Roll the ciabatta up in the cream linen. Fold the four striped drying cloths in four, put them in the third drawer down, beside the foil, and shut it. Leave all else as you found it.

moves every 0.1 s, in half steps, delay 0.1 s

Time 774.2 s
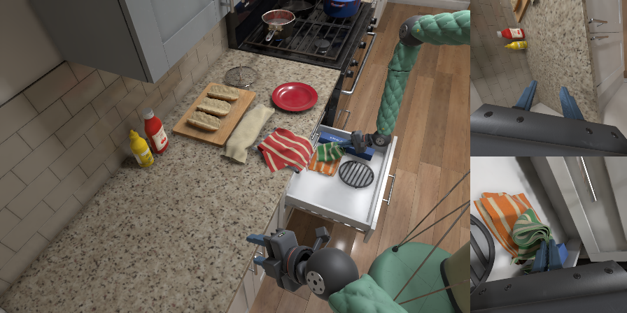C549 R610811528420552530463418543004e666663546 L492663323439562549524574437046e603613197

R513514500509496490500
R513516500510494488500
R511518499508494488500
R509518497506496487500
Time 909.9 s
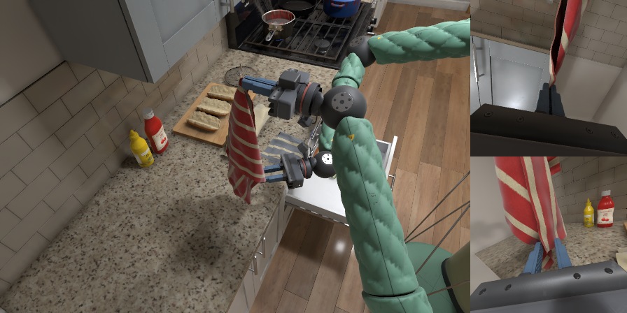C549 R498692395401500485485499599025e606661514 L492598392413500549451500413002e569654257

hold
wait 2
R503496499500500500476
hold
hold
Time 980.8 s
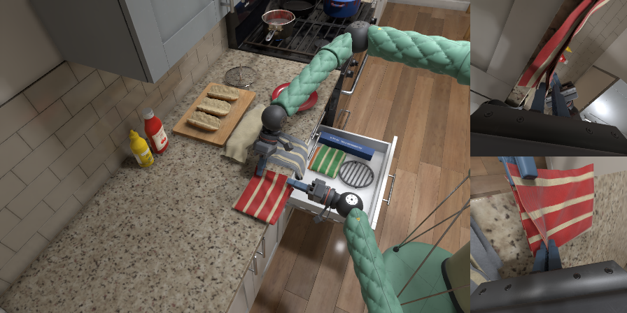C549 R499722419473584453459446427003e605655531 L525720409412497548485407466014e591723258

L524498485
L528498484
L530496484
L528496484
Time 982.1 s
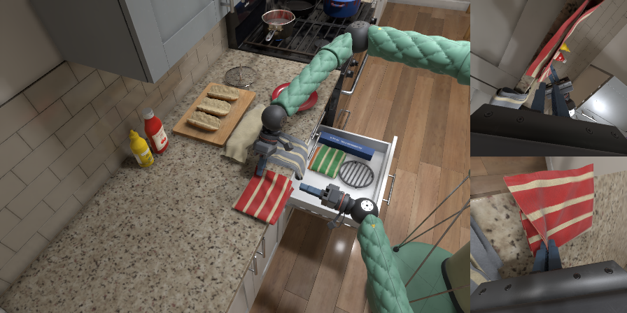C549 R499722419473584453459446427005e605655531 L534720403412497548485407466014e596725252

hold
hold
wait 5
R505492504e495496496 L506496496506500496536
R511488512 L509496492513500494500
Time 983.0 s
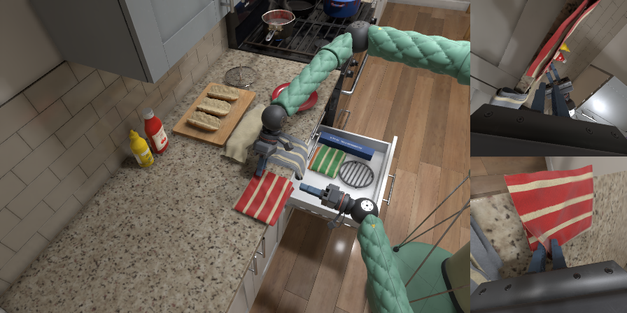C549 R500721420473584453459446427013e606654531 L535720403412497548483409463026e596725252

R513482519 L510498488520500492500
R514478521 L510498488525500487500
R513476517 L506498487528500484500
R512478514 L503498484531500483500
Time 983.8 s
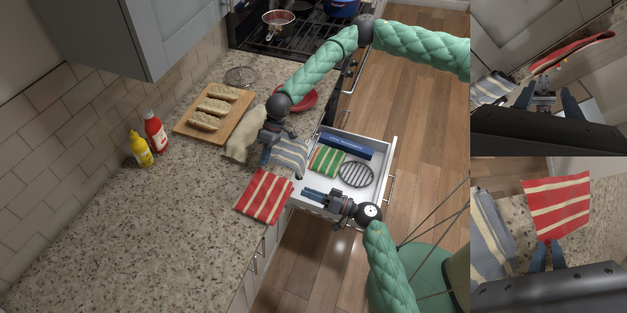C549 R504714426473584453459446427013e612651536 L535721398412498547465436432050e607733249

R507478504 L497498484530500484500
R508478502 L495498484530498484500
R508476502502504501500 L497498482531498483500
R508476502504508501500 L497500482531500483500
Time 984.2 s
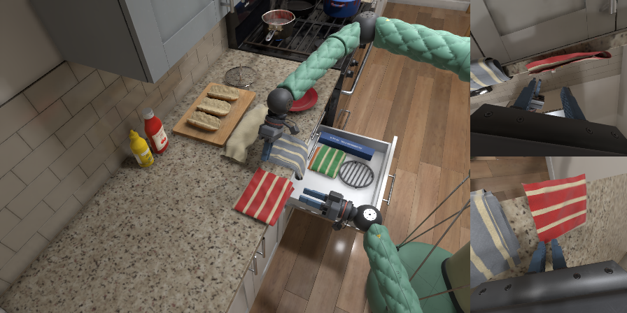C549 R505709427472584453458446427013e613649538 L534721395411499546459458419050e613738248

R511474499504510499500e493486496 L495498482529500482500
R513472498504512499500e493482496 L495498482529500480500
R516470497504514499500e496484499 L495498482529500482500
R518468497504514499500e496484499 L495500482529500482500
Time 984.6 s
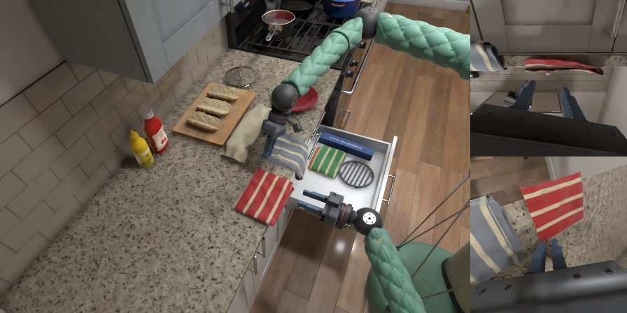C549 R507704427469586459451448430013e614645539 L533721391411502546454483413050e619740247

R521468494506512500500 L495500482529500480500
R521466492506514500500 L493498481529500480500
R524470491504514499500 L493500481529500482500
R525468493504514499500 L493500481529500482500
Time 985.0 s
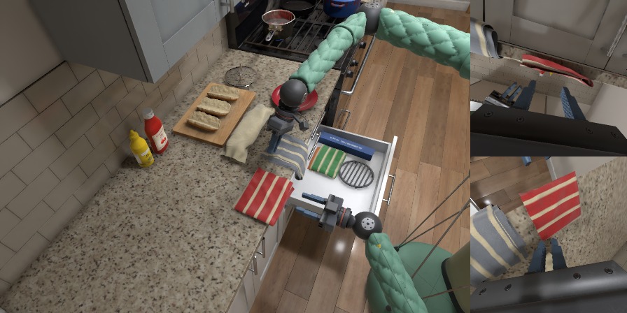C549 R512698426465587465444451433013e615641539 L531722387412505547454510412050e624743246

R526470491504512499500 L493500481529500482500
R526470490504512499500 L493498481529500482500
R525470489506514500500 L493500481529500480500
R527472488507514498500 L493500481529500480500
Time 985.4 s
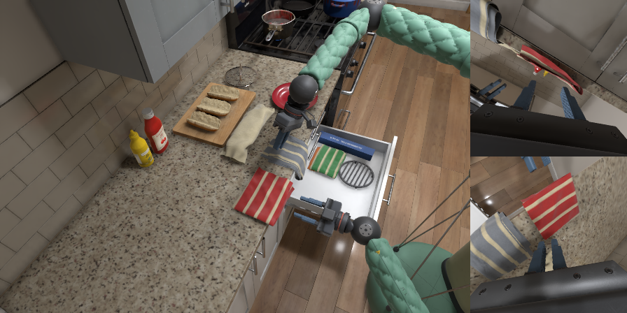C549 R517692425462588472437453437013e615638540 L529722383413507549457536417050e629745245

R525476487505514497500 L492500479529500480500
R523478488504512499500 L492500479529500482500
R520480490503514505500 L492500480529502482500
R520482490501514509500 L493500483529502482500
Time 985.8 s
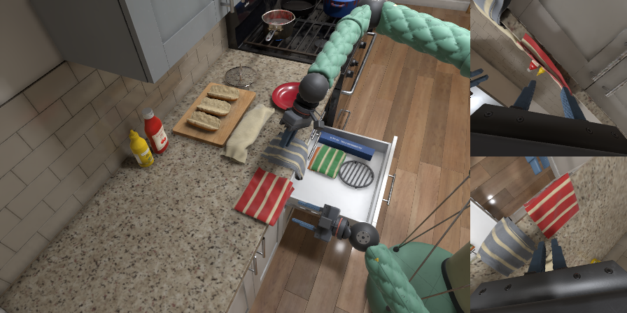C549 R522687422458588480431454444013e614635539 L527723379415509552465562430050e633747244

R518482489503516511500 L492502480531502483500
R519480487503516511500e490490493 L492502480531502483500
R519482485500514513500 L492502479529502482500
R518482485500514513500 L492502479529504482500
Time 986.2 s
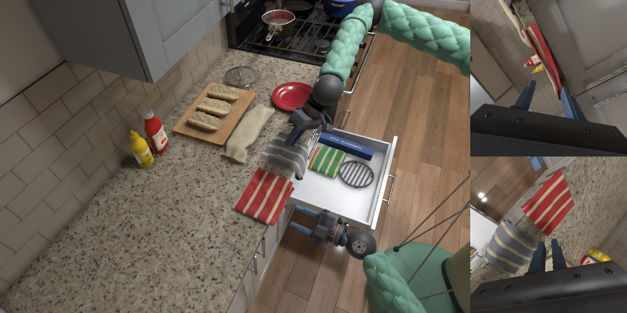C549 R526684420449585485429449451013e614633539 L525724375417509555473579445050e638748243

R517482487503516511500 L492502480529504482500
R518482485502516513500 L490504478531502483500
R519484485500516513500 L490504478531502483500
R520486483500516513500 L490504478531502483500
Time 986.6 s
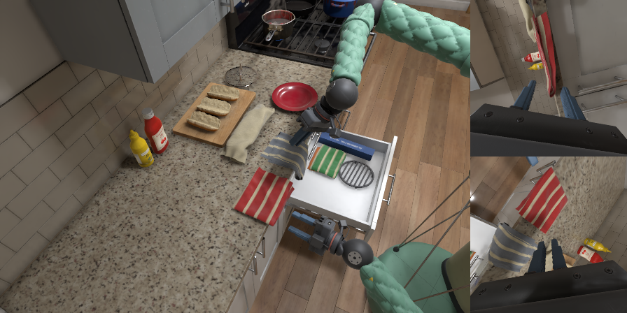C549 R529681418440580493429443459013e612633537 L522725371419508558483592465050e642749242

R518486483502516513500 L490504478529502482500
R520488483503516511500 L490506478529504482500
R518488485501514511500 L488502477528502484500
R516490484501512511500 L490504480528502486500
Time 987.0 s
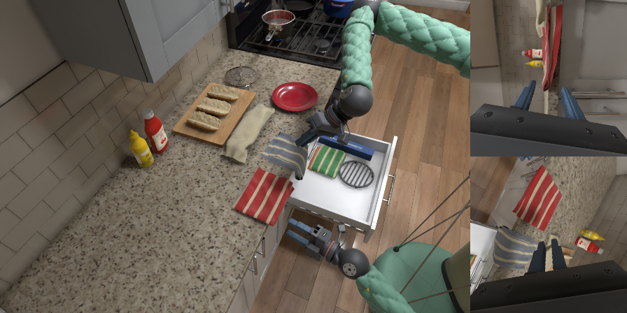C549 R533679414433574501430437467013e607633534 L520726367421505561496599487050e645750241

R514492488501510509500 L494502486521502488500
R511492491502508507500 L497500489513502492500
L498500493508500496500
hold
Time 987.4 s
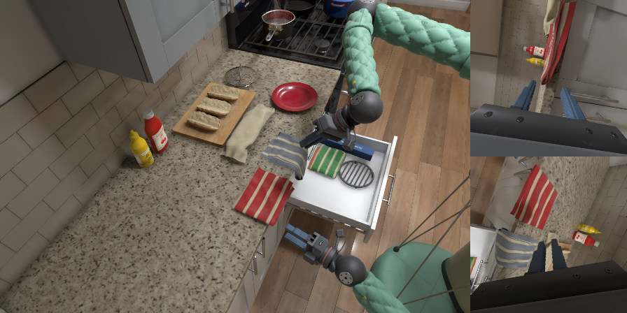C549 R534678413429571505431434470013e604633531 L518727364422503563503600499050e647750240

L502496501
hold
R503498499
hold
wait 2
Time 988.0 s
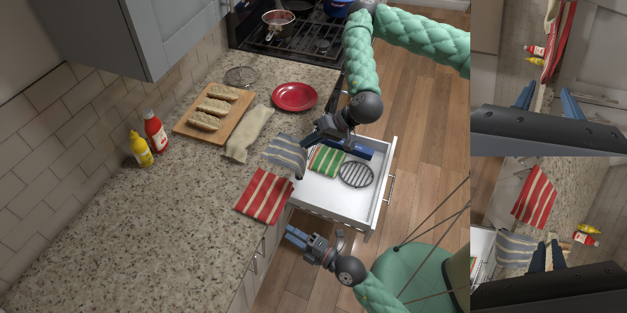C549 R534678413430571505431434470013e604633531 L518727364422503563503600498050e647750241

L497498503498500499484
L491498508
L484496512497502497500
L478498516496502494500
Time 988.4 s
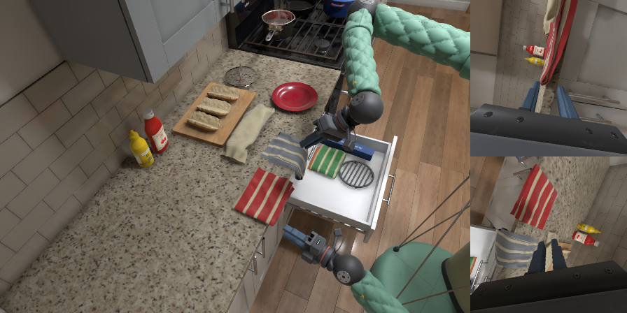C549 R535678413430571505431434470013e604633531 L516727366423505563504600497034e643749241

L474496517
L475498519497500497500
L475496519
L476494515
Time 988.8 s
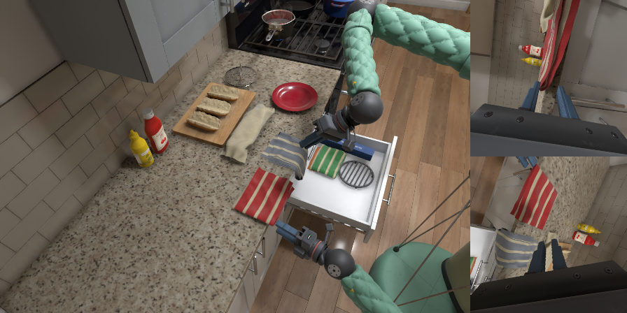C549 R534678413430571505431434470013e604633531 L510727370423508563506600494034e635747243

L484496512
L489496509
hold
hold
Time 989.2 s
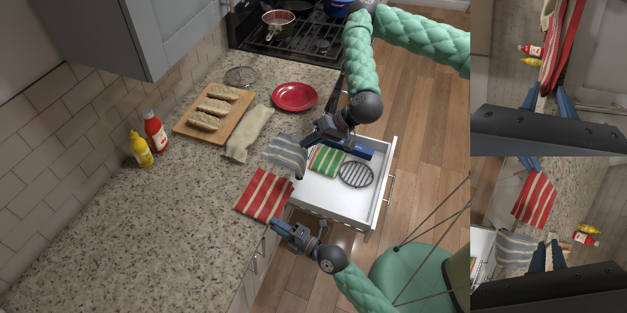C549 R534678413430571505431434470013e604633531 L507727373423508563506600494034e632747246

hold
L501492498
L501486498
L501478498
L503474499
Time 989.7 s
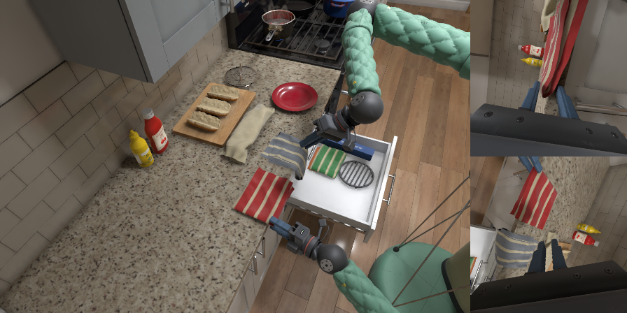C549 R534678413430571505431434470013e604633531 L507725372423509563506600494034e630746245

L503470499
L503470499501500498500e485490501
L501476498
L503484499
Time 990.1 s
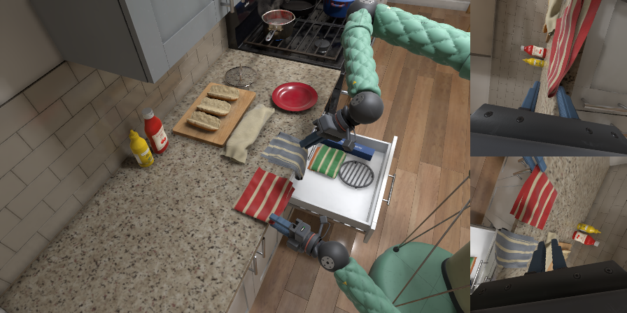C549 R534678413429571505431434470013e604633531 L507720372423509563507600495034e629745245

hold
hold
hold
hold
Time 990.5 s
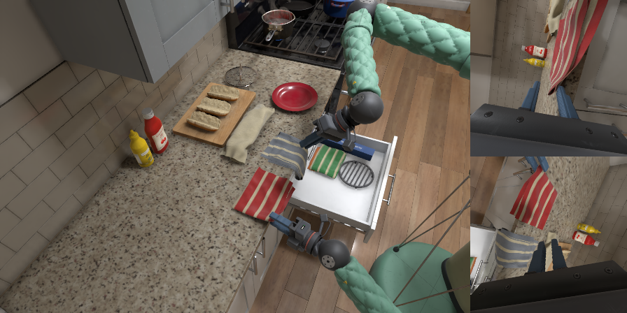C549 R534678413430571505431434470013e604633531 L506718372423509563507600495034e628744244

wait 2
L501496498
hold
L499498502
L497498503
L492496506499500502500
L489496507
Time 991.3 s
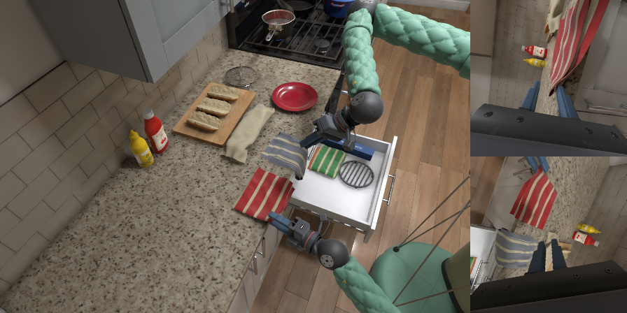C549 R534678413430571505431434470013e604633531 L505718373423509563507600494034e627744245

L489498507
L492496506
L495496503
L497496501
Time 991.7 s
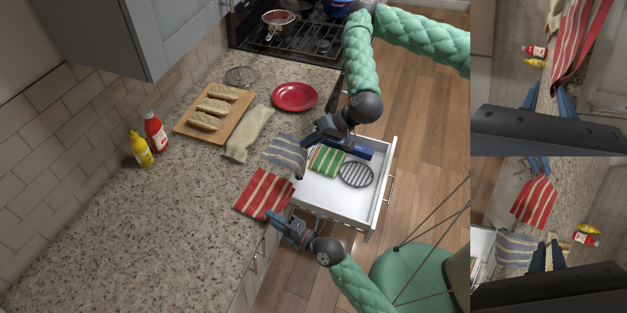C549 R534678413430571505431434470013e604633531 L503718375423509563507600494034e625744247

hold
hold
L503498499
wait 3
L505498497
L508498496
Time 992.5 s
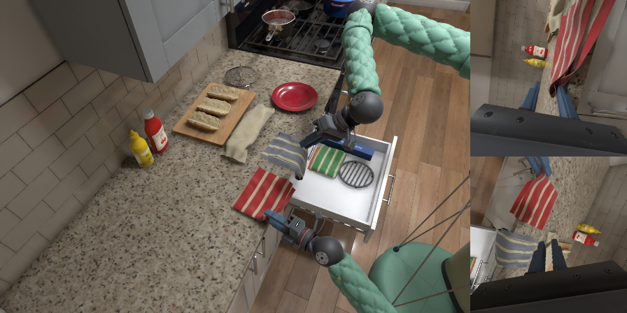C549 R534678413430571505431434470013e604633531 L503718375423509563507600494034e625744247

L509498492
L511498491
L513498492
L513498494500498500500
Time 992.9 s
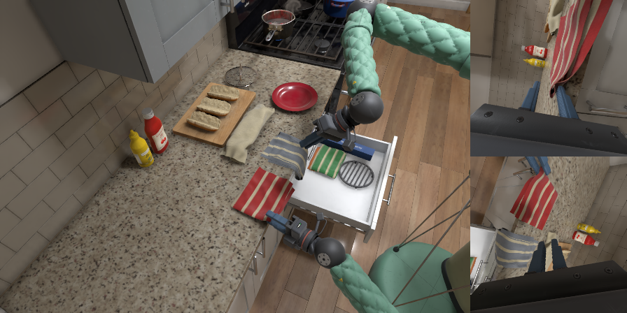C549 R534678413430571505431434470013e604633531 L505719374423509563507600494034e627744246

L511498493
hold
L503500497
hold
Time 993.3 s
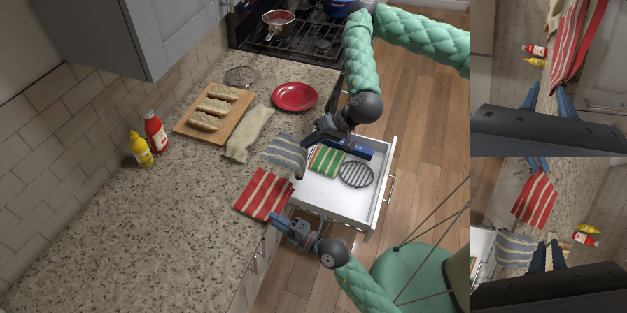C549 R535678413430571505431434470013e604633531 L506719373422509562507600494034e628745245

L503498499
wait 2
L503500499502500501466
L503504499
L503510497
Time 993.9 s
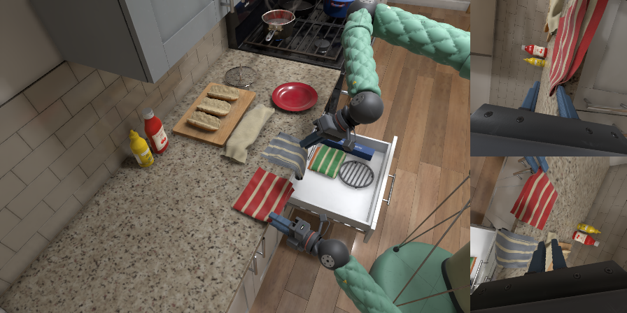C549 R534678413430571505431434470013e604633531 L506720373422508562507600495013e629746246

L503512497
L503510497
L503504499499502502500
L503500499
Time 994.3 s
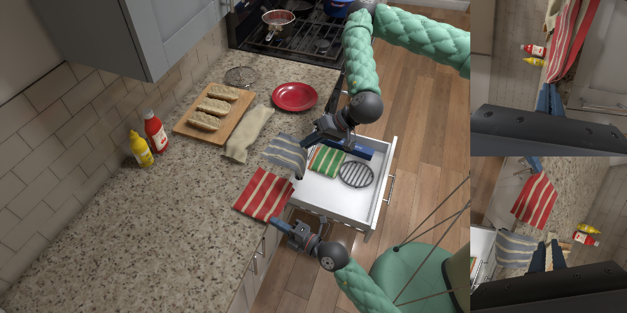C549 R534678413430571505431434470013e604633531 L506722372423508563506600495002e630746245

L501498498500500500500
hold
hold
hold
L505498497
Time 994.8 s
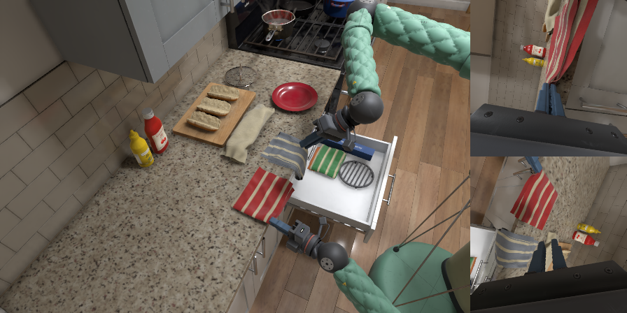C549 R534678413430571505431434470013e604633531 L506723372423508563506600495002e630746245

L510500495
L513502494
L515504492
L516504490
